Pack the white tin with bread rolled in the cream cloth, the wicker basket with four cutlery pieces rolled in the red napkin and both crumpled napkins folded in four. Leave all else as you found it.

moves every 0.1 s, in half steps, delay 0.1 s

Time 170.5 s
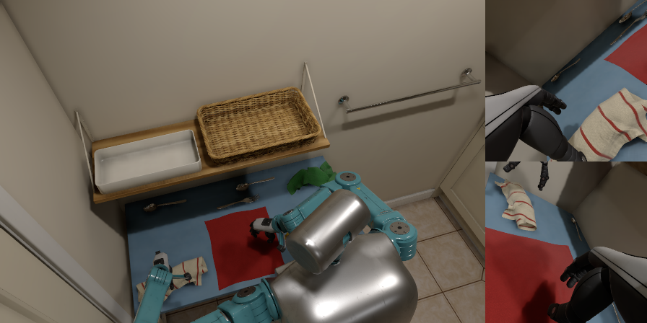C552 R507821406500600500414500551040t515519624i521575625m504574625e588785435 L420822374500600500536500407096t515511623i521396625m504396626e433742285

R471500517500492500500 L479500497500492500500 B486502484
R473500516e489488501 L480500495500492500500 B486502485
R475500513500494500500 L481500494500494500500 B487501486
R478500510500494500500 L484500497500496500500 B489501488
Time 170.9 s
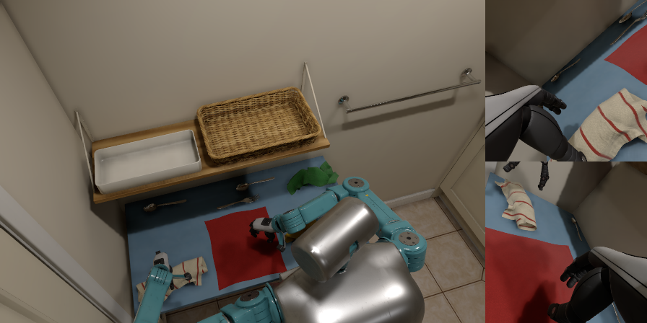C552 R507821406501600500414500551040t515519624i521575625m504574625e592783428 L420822373500600500537500407096t515511623i521396625m504396626e433742285

R484500510 L488500498500496500500 B491501490
R486500507500498503500 L490500500 B494500493
R492500504 L493500499 B496500496
R497500503500498500500
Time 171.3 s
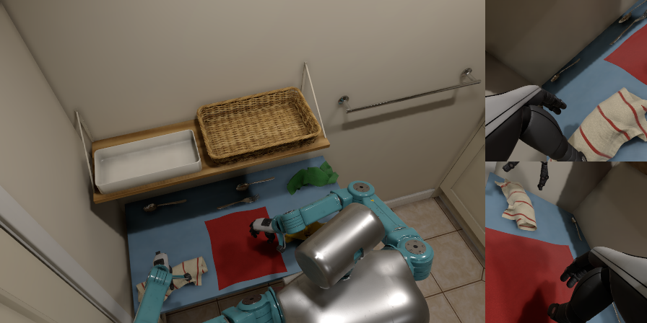C552 R507821405500600500414500551040t515519624i521575625m504574625e594783424 L420822373500600500537500407096t515511623i521396625m504396626e433742285

hold
hold
hold
hold
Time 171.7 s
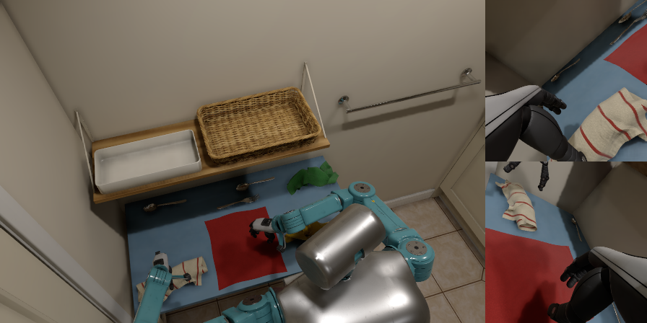C552 R507821406500600500414500550040t515519624i521575625m504574625e594783424 L420822374500600500536500407096t515511623i521396625m504396626e433742285

hold
L500510503500498500500
L501522506500494500500
L499528507500492500500
L498530506500492500500
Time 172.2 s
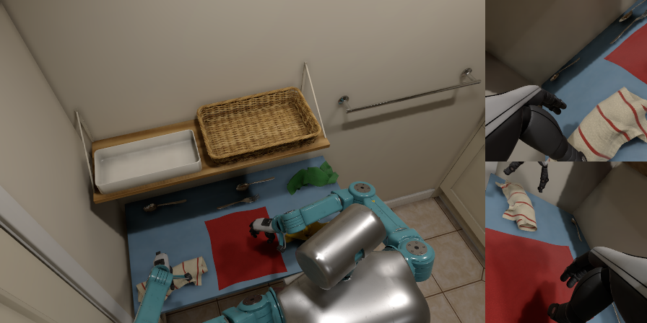C552 R507821405500600500414500550040t515519624i521575625m504574625e594783424 L420825374500600500539500408096t515511623i521396625m504396626e431745287

L501532506500494500500
L499532507500494500500t500501500i500499500m500499500
L501530506500494500500
L499530504
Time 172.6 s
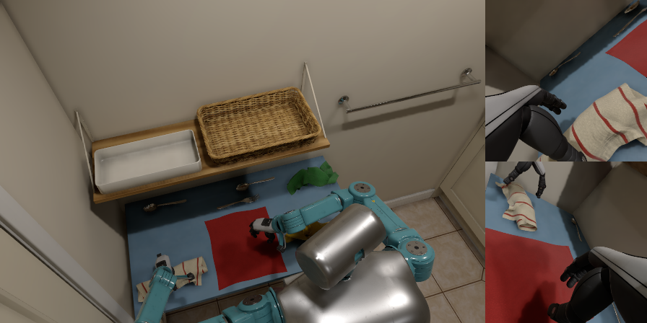C552 R507821405500600500414500550040t515519624i521575625m504574625e594783424 L420831376501600500543500410096t515511623i521395625m504395626e430749290

L499528502
L500528500
L500524500
L501522498
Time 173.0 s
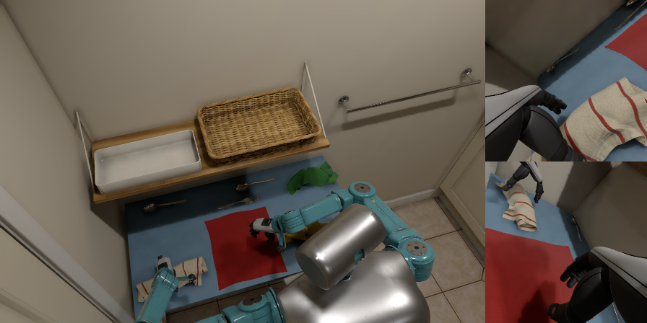C552 R507821405500600500414500550040t515519624i521575625m504574625e594783424 L420837376501600500544500410096t515511623i521396625m504395626e429752291

L500520500
L500518500
L500514500
L500510500
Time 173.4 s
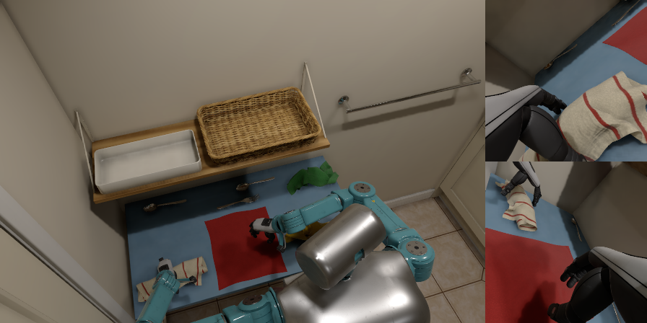C552 R507821405500600500414500550040t515519624i521575625m504574625e594783424 L420842376501600500544500410096t515512623i521396625m504395626e428754293

L500508500
L500506500
hold
hold
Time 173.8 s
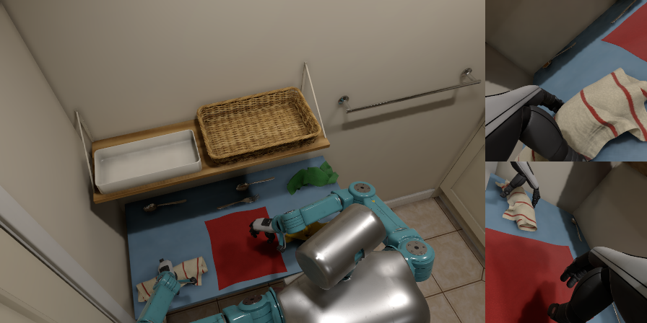C552 R507821405500600500414500550040t515519624i521575625m504574625e594783424 L420843376501600500544500410096t515512623i521396625m504395626e428754293

hold
Lt500495501i500505500m500505499
Lt500489501i500511500m500510499
Lt500489501m500512500
Lt500488500i500506499m500513501
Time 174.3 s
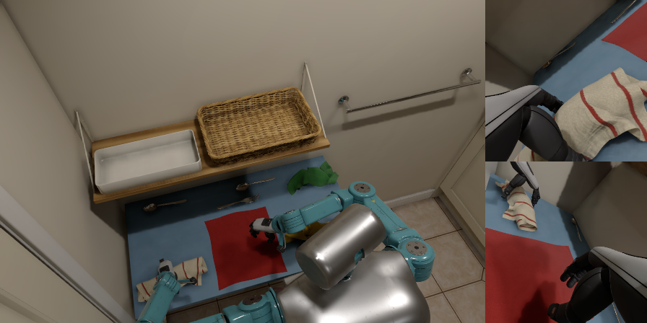C552 R507821405500600500414500550040t515519624i521575625m504574625e594783424 L420843376501600500544500410084t515503625i521406627m504402625e428754293

Lt500489500i500508500m500513501
Lt500489500i500512500m500512500
Lt500489500m500512500
Lt500499500i500501500m500500499
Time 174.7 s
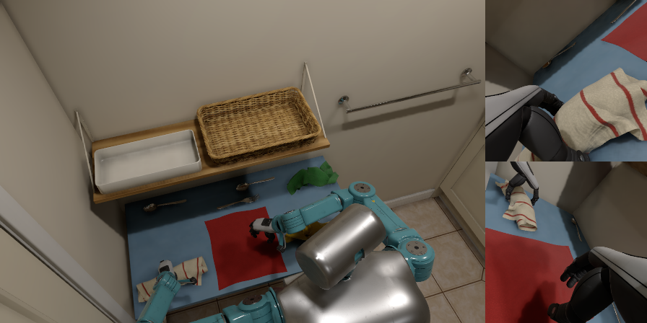C552 R507821405500600500414500550040t515519624i521575625m504574625e594783424 L420843376501600500544500410069t515497624i521413626m504413626e428754293

Lt500494500i500501500m500501499
Lt500489500i500504500m500503499
Lt500488500i500506500
Li500506500
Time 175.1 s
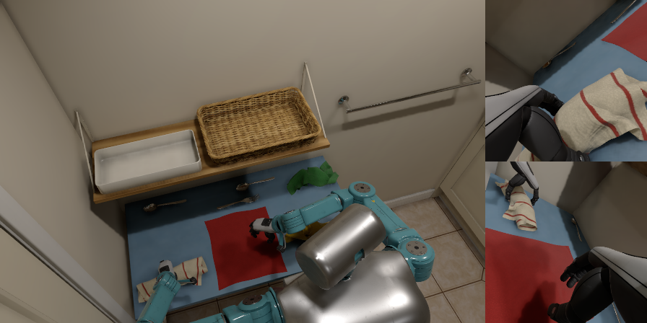C552 R507821405500600500414500550040t515519624i521575625m504574625e594783424 L420843376501600500544500410068t515496624i521412626m504413626e428754293

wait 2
Lt500496500i500501500m500501499
Lt500491500i500504500m500503499
Lt500489500i500506500
Lm500504500
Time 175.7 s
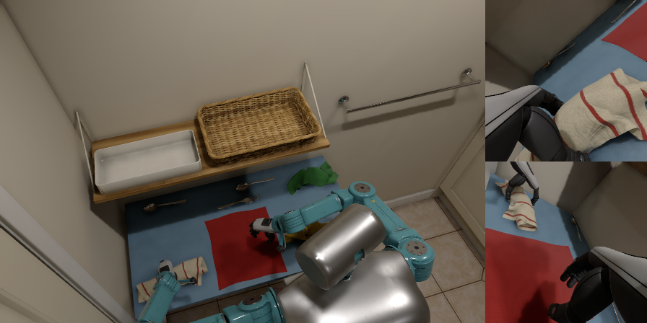C552 R507821405500600500414500550040t515519624i521575625m504574625e594783424 L420843376501600500544500410068t515495624i521412625m504412625e428754293

hold
hold
L500496500
L500490500499498502500t500489500
L502486501
